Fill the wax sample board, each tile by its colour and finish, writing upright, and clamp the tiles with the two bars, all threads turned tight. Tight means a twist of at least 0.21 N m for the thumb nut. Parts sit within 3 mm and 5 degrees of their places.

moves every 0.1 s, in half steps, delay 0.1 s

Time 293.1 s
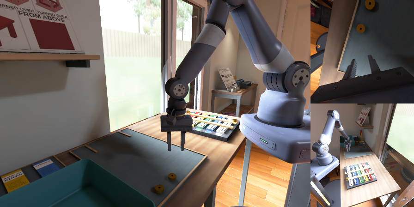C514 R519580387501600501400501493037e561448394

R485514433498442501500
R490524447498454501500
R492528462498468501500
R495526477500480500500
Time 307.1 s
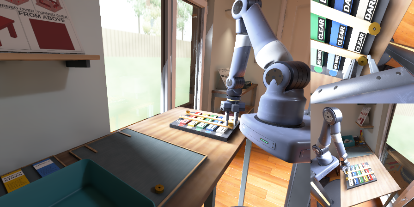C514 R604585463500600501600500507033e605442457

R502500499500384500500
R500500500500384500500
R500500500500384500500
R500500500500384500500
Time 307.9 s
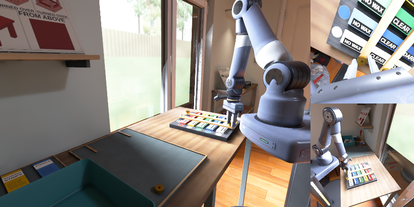C514 R604585463500600500475500597033e606442458

R499498498500382500500
R499500498500388500500
R500500500500408500500
R502500499500434500482
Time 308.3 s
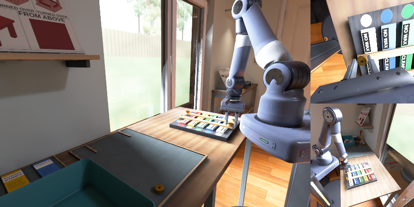C514 R604585463500600500411500545033e605442457

R500500500500466500500
R499500498500488500500
hold
hold
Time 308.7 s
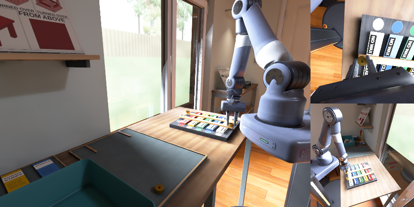C514 R604585463500600500403500523026e606442457

hold
R500500500500550500500
R500500500500598500500
R500500500500614500500
R500500500500616500500
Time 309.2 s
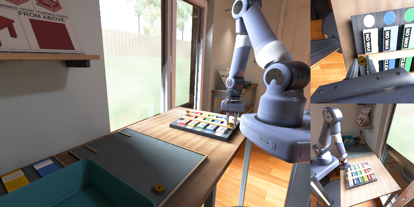C514 R604585463500600500417500556025e606442457

R500500500500616500500
R500500500500618500500
R500500500500618500500
R500500500500616500500
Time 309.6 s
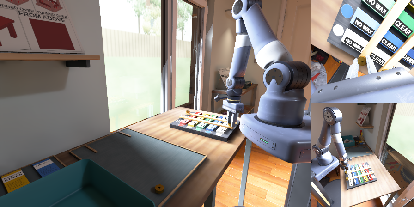C514 R604585463500600500491500600025e606442458

R500500500500618500500
R500500500500616500500
R500500500500616500500
R500500500500616500500
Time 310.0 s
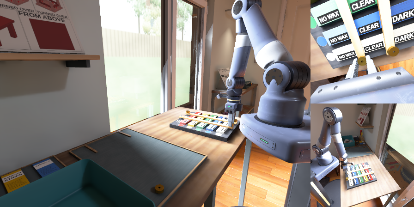C514 R604585463500600500571500571025e606442458

R500500500500616500500
R500500500500616500500
R500500500500614500500
R500500500500614500500
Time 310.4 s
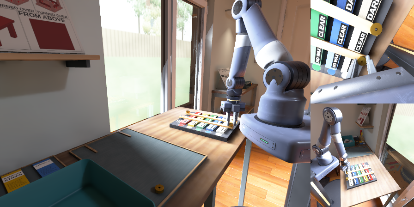C514 R604585463500600500600500490025e605442458

R500500500500618500500
R500500500500618500500
R500500500500618500500
R500500500500618500500
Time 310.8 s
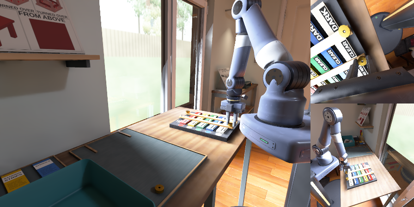C514 R604585463500600500557500418025e605442458

R500500500500618500500
R500500500500618500500
R500500500500616500500
R500500500500614500500
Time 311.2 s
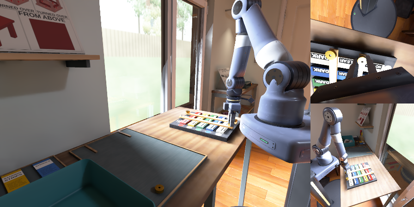C514 R604585463500600500473500404025e605442458

R500500500500592500500
R500500500500566500510
R500500500500536500508
hold
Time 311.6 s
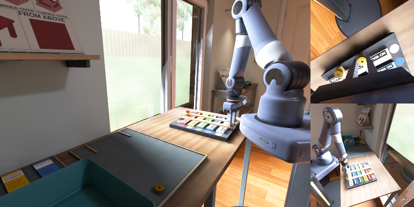C514 R604585463500600500418500443029e606442458

hold
hold
hold
R499500498500452500500
R499500498500402500500
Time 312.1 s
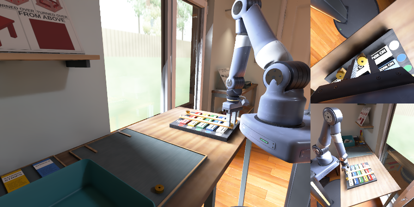C514 R604585463500600500415500448033e606442458

R500498500500384500500
R500498500501386502500
R500500500501386502500
R500500500500384500500
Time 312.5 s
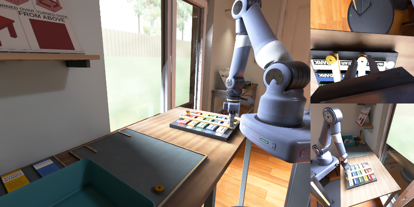C514 R604585463500600500478500402033e606442458

R500500500500382500500
R500500500500382500500
R499500498500384500500
R499500498500386500500
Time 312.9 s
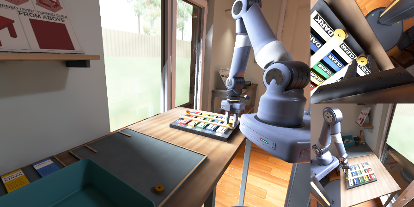C514 R604585463500600500562500421033e606442458

R500500500500386500500
R500498500500384500500
R500498500500384500500
R501500497500382500500
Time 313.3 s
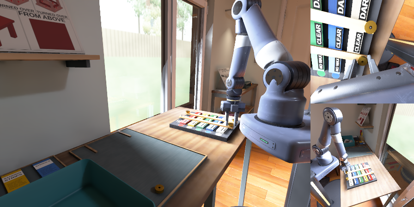C514 R604585463500600500600500495033e606442458

R502500499500382500500
R500500500500384500500
R500500500500382500500
R499500498500382500500
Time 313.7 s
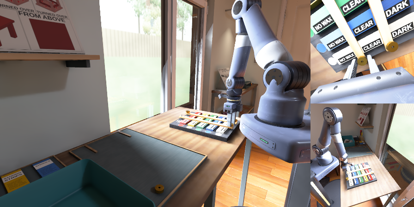C514 R604585463500600500558500582033e605442458

R500500500501386502500
R500500500501384502500
R500498500502384499500
R500498500502384499500
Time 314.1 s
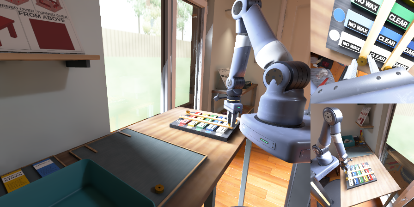C514 R604585463499600500485500599033e606442458

R500500500500384500500
R502500499500388500500
R499500498500408500500
R499500498500434500482
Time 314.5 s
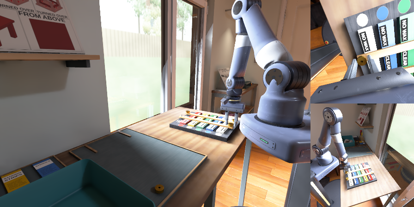C514 R604585463500600500415500552033e606442458

R500500500500464500500
hold
hold
hold
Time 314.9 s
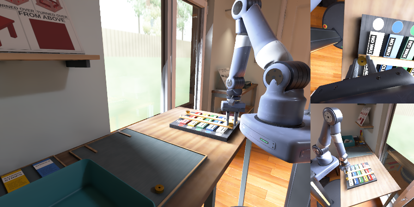C514 R604585463500600500403500523026e606442458

hold
R500500500500550500500
R500500500500598500500
R500500500500614500500
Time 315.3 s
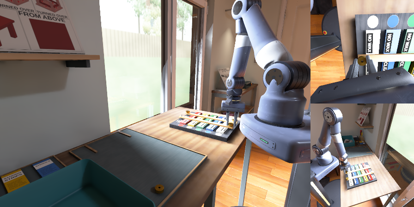C514 R604585463500600500412500547025e606442458

R500500500500616500500
R500500500500616500500
R500500500500614500500
R500500500500616500500
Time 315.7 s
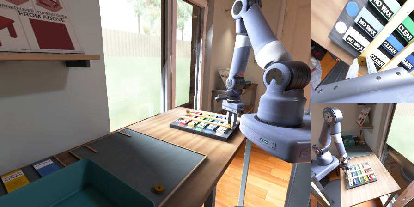C514 R604585463500600500479500598025e606442458

R500500500500618500500
R500500500500616500500
R500500500500618500500
R500500500500616500500
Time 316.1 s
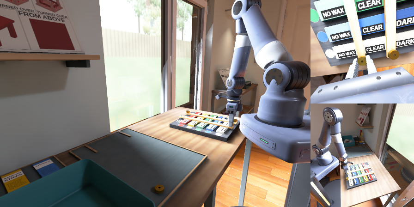C514 R604585463500600500563500578025e606442458

R500500500500614500500
R500500500500614500500
R500500500500616500500
R500500500500616500500
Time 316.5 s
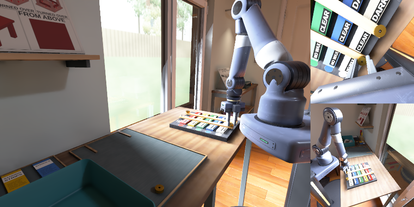C514 R604585463500600500600500501025e605442458

R500500500500616500500
R500500500500616500500
R500500500500618500500
R500500500500618500500
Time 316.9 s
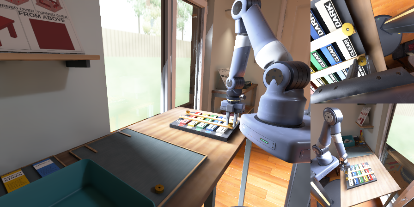C514 R604585463500600500566500425025e605442458

R500500500501618502500
R500500500501618502500
R500500500500618500500
R500500500500614500500
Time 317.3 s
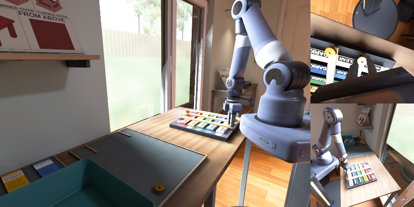C514 R604585463500600500483500401025e605442458

R500500500500614500500
R500500500500594500500
R500500500500568500510
R500500500500534500508
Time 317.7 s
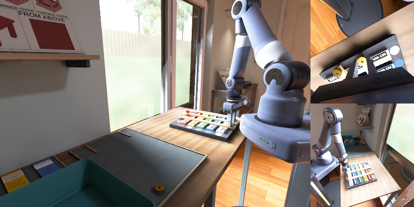C514 R604585463500600500420500439025e605442458

R500500500500512500500
hold
hold
hold
R499498498500450500500
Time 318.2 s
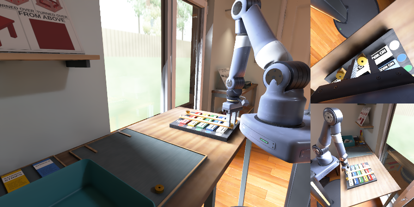C514 R604585463500600500415500448033e605442458

R499498498500402500500
R500500500500384500500
R500500500500384500500
R500500500500384500500
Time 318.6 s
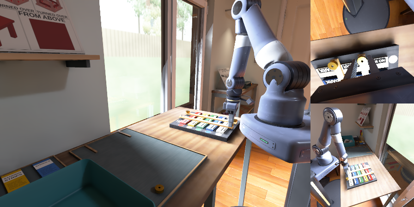C514 R604585463500600500467500406033e605442458

R499500498500382500500
R500500500500384500500
R500498500500384500500
R500498500500384500500
